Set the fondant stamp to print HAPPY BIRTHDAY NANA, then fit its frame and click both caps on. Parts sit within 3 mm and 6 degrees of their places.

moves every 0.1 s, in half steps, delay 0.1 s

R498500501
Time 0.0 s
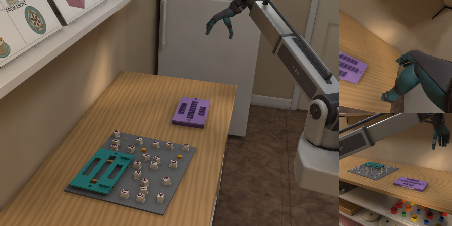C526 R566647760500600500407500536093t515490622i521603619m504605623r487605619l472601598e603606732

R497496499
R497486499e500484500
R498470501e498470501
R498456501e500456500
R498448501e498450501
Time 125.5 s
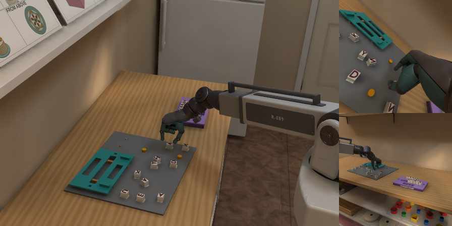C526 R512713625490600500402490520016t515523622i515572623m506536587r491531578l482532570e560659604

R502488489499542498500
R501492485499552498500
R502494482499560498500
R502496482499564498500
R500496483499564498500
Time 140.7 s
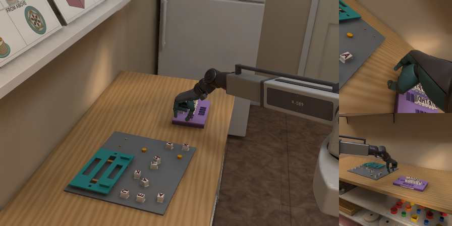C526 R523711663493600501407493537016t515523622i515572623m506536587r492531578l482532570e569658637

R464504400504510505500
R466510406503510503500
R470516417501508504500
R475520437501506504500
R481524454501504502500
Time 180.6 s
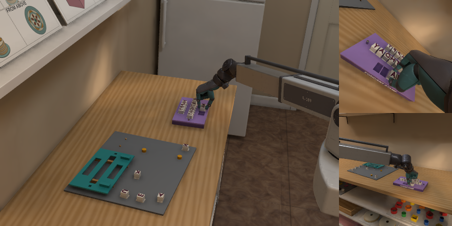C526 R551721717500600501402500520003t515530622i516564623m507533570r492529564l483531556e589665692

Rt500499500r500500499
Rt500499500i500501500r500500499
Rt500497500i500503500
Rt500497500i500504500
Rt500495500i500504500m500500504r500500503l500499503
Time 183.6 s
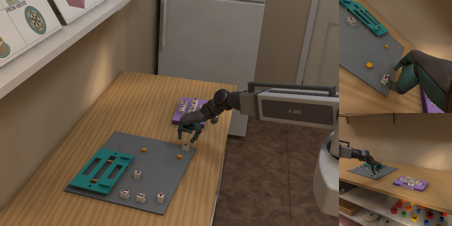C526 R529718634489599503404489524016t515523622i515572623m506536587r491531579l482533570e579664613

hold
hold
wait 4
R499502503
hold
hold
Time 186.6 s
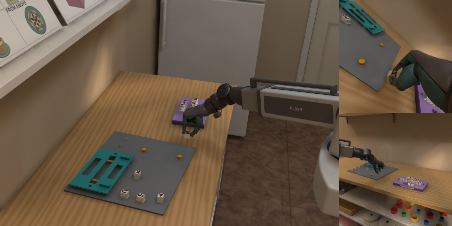C526 R533712646488599503404488523000t515534622i515567623m506532577r492529569l484531559e582659623

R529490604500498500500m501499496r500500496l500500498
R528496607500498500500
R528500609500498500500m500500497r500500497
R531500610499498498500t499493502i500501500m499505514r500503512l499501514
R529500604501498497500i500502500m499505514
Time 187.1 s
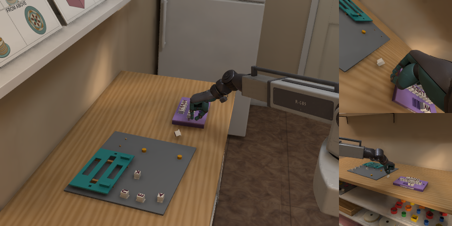C526 R541711674488599502403488521000t516541619i516560622m507532575r492529569l483531560e587659650

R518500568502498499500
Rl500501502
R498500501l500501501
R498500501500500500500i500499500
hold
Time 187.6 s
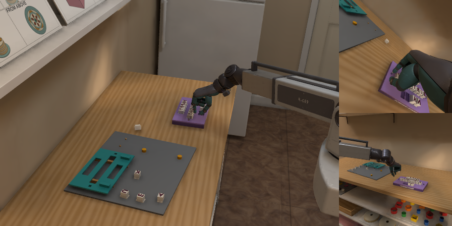C526 R543711683488599502403488520000t515534621i516562622m506536586r492532579l482532570e589659658

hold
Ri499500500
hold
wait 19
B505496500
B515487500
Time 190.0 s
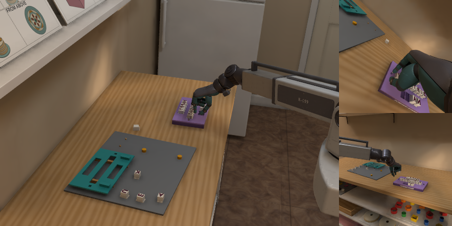C526 R543710683488599503403487520000t515534622i516562622m506536586r492532579l482532570e588659659

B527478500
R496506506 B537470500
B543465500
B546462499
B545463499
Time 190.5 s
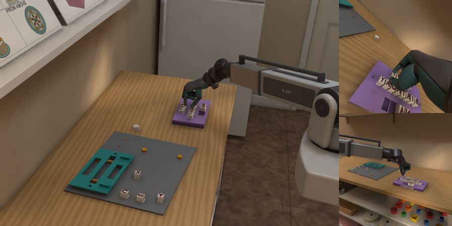C526 R531711706488599502403488520000t515534622i516562622m506536586r492532579l482532570e576659681

B541466500
B534472500
B525479500
B514489500
hold
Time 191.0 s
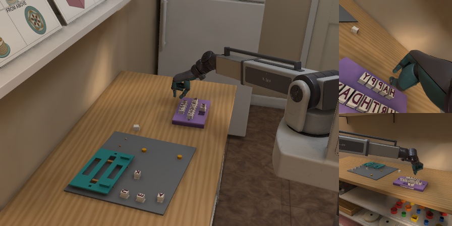C526 R521711724488599502403488520000t515534622i516562622m506536586r492532579l482532570e566659699

hold
hold
hold
hold
hold
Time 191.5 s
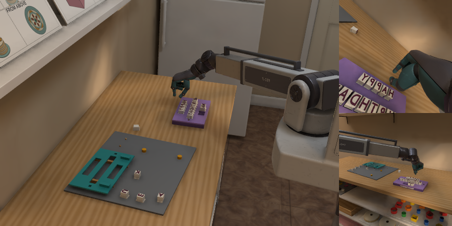C526 R521711724488599502403488520000t515534622i516562622m506536586r492532579l482532570e566659699

hold
R488490490496498499500t500495501i499505501
R477482477491494499500t500491501i499508501
R458484460483490500500t500489500i499510501
R442490444475486501500
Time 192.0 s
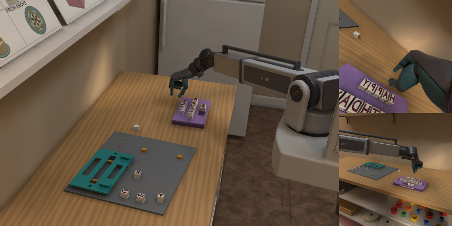C526 R517708718488599495402489517012t515526622i515569623m506537587r492532579l482532570e562657698

R430494434470482500500i500504500
R425498427470482498500
R422500424469482496500
R422502424467480497500
R423506428466480495500
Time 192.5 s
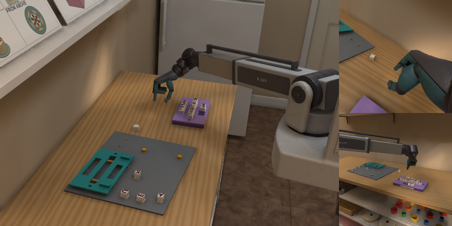C526 R498707698494594467400494503017t515522622i515573623m506537587r492532579l482532570e543658698

R426510429468482494500
R428518430470484494500
R432524435473484495500
R442532446477486495500
R455536459483490495500
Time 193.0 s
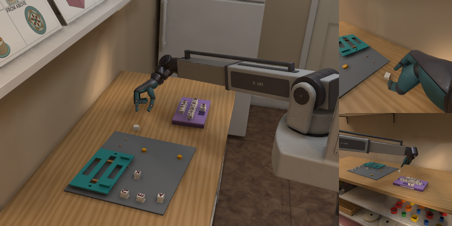C526 R480712680505583444401499488017t515522622i515573623m506537587r492532579l482532570e521667696

R471538472488494496500
R484536485493496498500
R491530493
R497524497
R497512499500500500500
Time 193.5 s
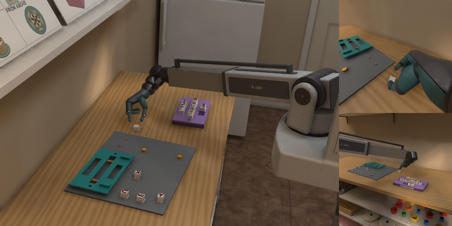C526 R476720675509579440401500485017t515522622i515573623m506537587r492532579l482532570e515676696

R498504501
hold
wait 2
R500504500
R499508498
R499512498
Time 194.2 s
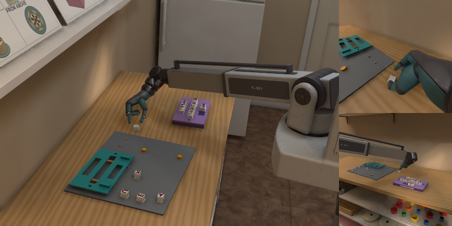C526 R476722675509579440401500485017t515522622i515573623m506537587r492532579l482532570e515677695

R500512500
R500512500
R500512500
R500512500
R500512500
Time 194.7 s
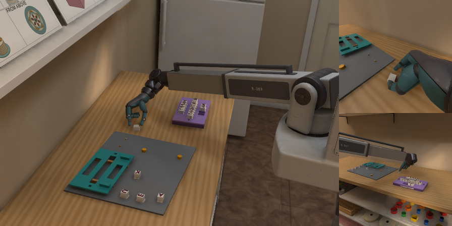C526 R476725675509579440401500485017t515522622i515573623m506537587r492532579l482532570e515680695

R498512501
R498512501
R500512500
R500510500
R500506500
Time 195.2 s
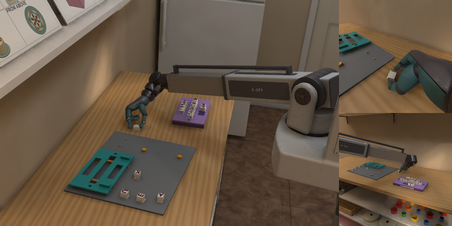C526 R476728675509579440401500485017t515522622i515573623m506537587r492532579l482532570e515683695

hold
hold
R500506500t499503500i500492499
Rt500504500i501490499
R499506498i501493499
R497506499t498504500
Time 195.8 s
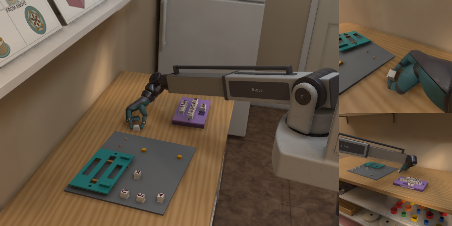C526 R476728675510579440401500485011t517524622i516564622m506537587r492532579l482532570e515683696

hold
R497506499498500501500t498504500i500502500
Rt497505500i499502501
hold
Rt497505500
Rt497506500i500498500
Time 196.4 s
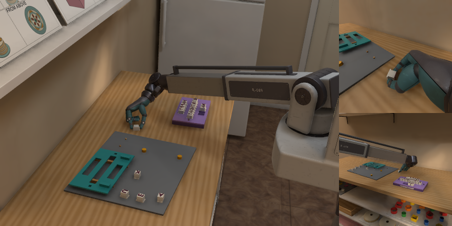C526 R476728675510579439401500484009t518526622i515565623m506537587r492532579l482532570e515684696

Ri501496500
Rt497506499i501495499
Rt497507499i501495499
Rt497506498i500497499r500500499
Rt498511497i501493499m500498496r500499496l501499497
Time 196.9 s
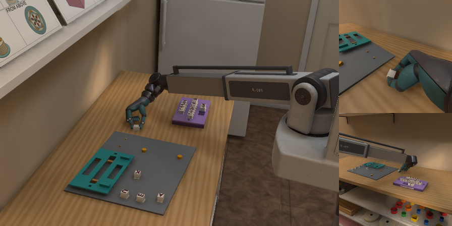C526 R476728675510579439401500484006t518528623i516562622m506537587r492532579l482532570e515684696

R499504498t498512496i501492498l501499496
R499486498m500498496r500499496
R497464497503500501500t497510497m500498496r500499496l501499496
R492442490516500503500t499506498i501494499m500498496r500499496l501499496
R489430481529500504500t500504499i500495499m500499496r500499496
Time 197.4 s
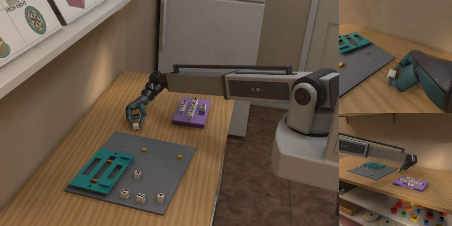C526 R475724675509580441401500485003t516530622i516563622m506534581r492530574l483531565e515676693

R483440470547500506500t501504499i501495499m500499497r500499496l500500498
R478458461558500509500m500500498l500501500
R474476456565500510500
R474486456567500510500t501506499i500494499
R474494456567500510500t501507498i500493499r500500498
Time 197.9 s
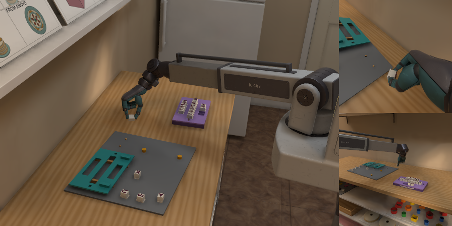C526 R470713667503599485401500485003t516530622i516563622m506533577r492529570l483531562e515658664

R474500456568500512500i501492499m500500498r500500497l501500499
R474506456568500512500t501508497i501491498m500500497l501500498
R476508458567500510500t501510497m501500496r500500496l501500498
R475512460565500509500m501499496r500500496l501500498
R476516462561500510500t501510497m500499496r500500496l500500498
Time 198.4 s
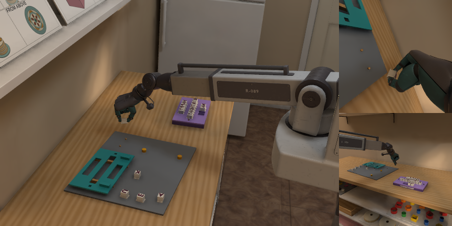C526 R463712658494589544401501485003t517530622i516562622m507533574r492529567l483531560e515661630

R477524466555500510500r499500496
R480532469548500508500
R486540478534498505500t501508498
R491544488520498503500t501507498i501493498m500500501r500500499l501500501
R495540498t500504499i500496499m500501502r500501500l501500502
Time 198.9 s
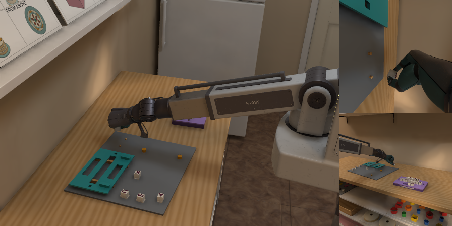C526 R458719652488564576401500485002t518530622i516562622m507532571r492529564l483531557e514677613

R498532501m500501504r500501502l501500504
R501520502m500501505r500500503l501500505
Rr499500503
hold
hold
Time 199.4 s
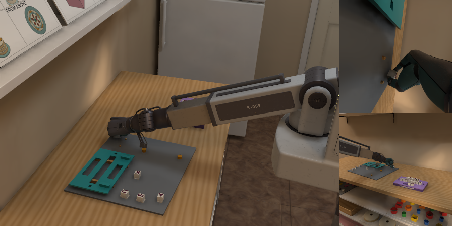C526 R458725651488562578401500484003t518530622i516563622m507533576r492530570l483531562e513681613

Rm500500502l500500502
hold
R501500504
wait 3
Rt500503499i500497499r500500499
R499498503t500501500i500499500r500500499l500500501
Rt500499500i500501500r500500499l500500499
Rr499500500l501500500
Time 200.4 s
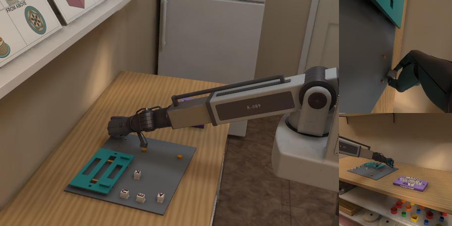C526 R458724652488562578401500485004t518529622i515564622m507533578r492530570l482531563e514681613

R500498500497500499500t500499500i500501500r499500500l501500500
R500496500t500499500i500501500r500500501
R499492503t500496500i500504500r501500500
R499486503t499494500i500507501m500501503r500501503l500500502
R501478502t498495500
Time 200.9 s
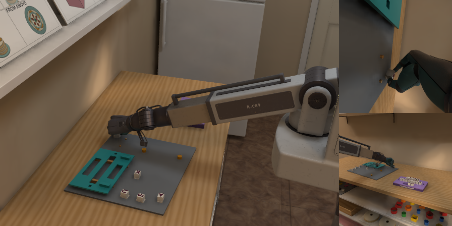C526 R458723652488563577401500485009t517526622i516567622m507534579r492530571l482531562e513679613

R500474500m500501503r500501503l500500502
R498474501i500501500m500501503r500501503l500501502
R498476501i499501500m499502505r500501504l500502506
R501486502l500502506
hold
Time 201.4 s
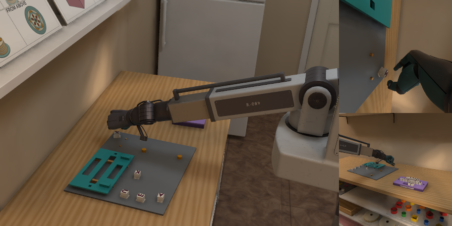C526 R458717651488563577401500484017t516522622i515572623m506536585r491531577l482532568e514674613

hold
Rm500500501
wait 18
R499500504487500500500t499501500
R500500506474500499500
R501498508461498499500
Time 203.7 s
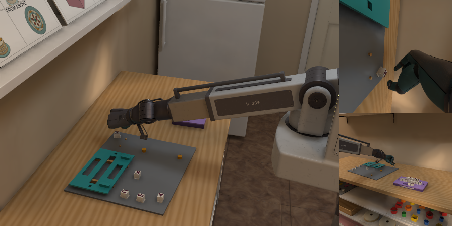C526 R458717652488567573401499485017t515523622i515573623m506536587r491532578l482533570e514672616

R500500511451496499500
R500500511444496499500
R500500511442496499500
R499502509444496499500
R497502510449496499500
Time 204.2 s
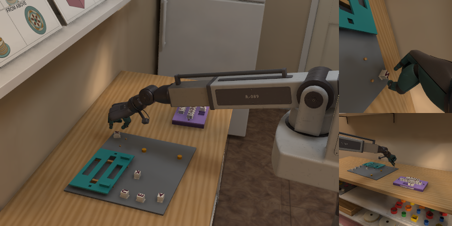C526 R459718653488593536402494483016t515523622i515573623m506536587r491532578l482533570e513665635

R499502509456498501500
R501502508462498501500
R500502506470498498500
R499502504478498499500
R499502503487498500500
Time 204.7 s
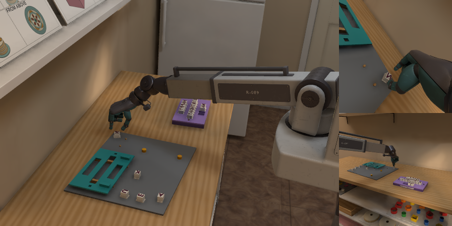C526 R458718653488599502402488484016t515523622i515573623m506536587r491532578l482533570e512666649

hold
hold
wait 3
R500502500
hold
hold
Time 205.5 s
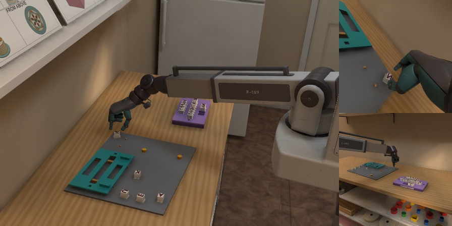C526 R458719653488599498402488484016t515523622i515573623m506536587r491532578l482533570e512666650

hold
R500508500t500504500i500492500
R500516500t500505500i501490499
R500520500t500505500
R501520502t500505500
R499516503t500505500
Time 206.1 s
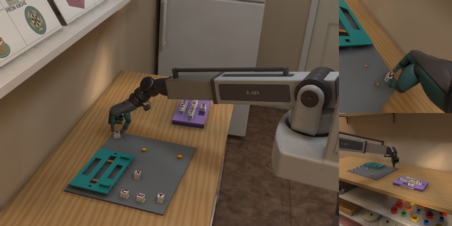C526 R459722653488599498402488484007t515528622i516563622m506536587r491532578l482533570e512669650

R498512501t500502500i499504501
Rt500504499i500499500m500500499
Rt501507497i501492498m501498496r500499496l501499497
Rt501508497i501492499
Rt501510497i501491498m500498496r500499496l502499496
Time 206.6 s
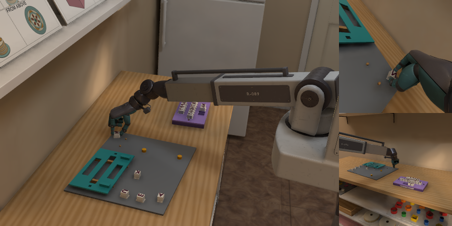C526 R458724653488599498402488484004t515531622i515564622m506535585r491531576l482532568e512671650

R501500502i501492499m500498496r500499496l502500496
Rm500498496r500499496l502500496
R501498502m500499496r500499496l501499496
R498486501m500499496r500499496l500499496
R501472502t501509497m500499496r500499496l500499496
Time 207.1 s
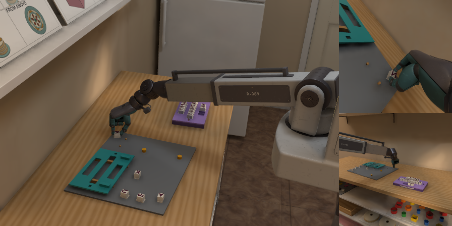C526 R459724653488599498402488484002t515531622i516564622m507533579r492530571l484531562e512670650

R511458507m500499496r500499496
R525450516499502498500m500499496r500499496l500500498
R547456530499506498500m500500496r500500496
R566466542500508500500
R580478550500508500500
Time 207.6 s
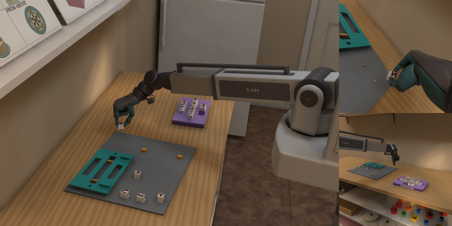C526 R466713657488599499402488487001t515531622i516563622m507532572r492528566l483530557e521660653

R584486555500510500500m500501498r500500497l501501500
R589492557500510500500
R591498557499510498500
R591500559499510498500
R589502559500510500500
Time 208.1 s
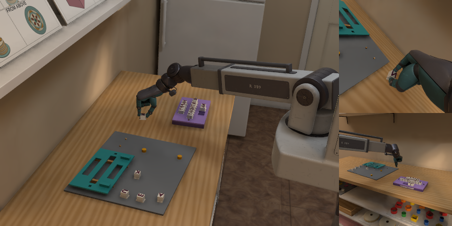C526 R489710672488599499401488496002t515531622i516563622m507533570r492528564l483531556e543658662

R591502559500510500500
R591500557501510497500
R591500557501510497500
R591502557501510497500
R591502559499510498500
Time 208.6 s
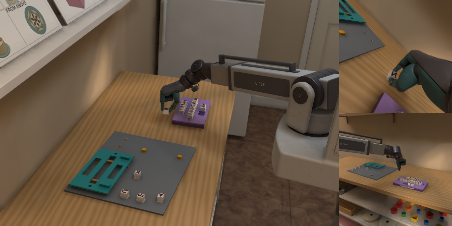C526 R513710687487599501401487505002t515531622i516563622m507533570r492528564l483531556e564658671

R591500559499510498500
R589500559501510497500
R586500556502510499500
R580502552500510500500
R572506546499508498500
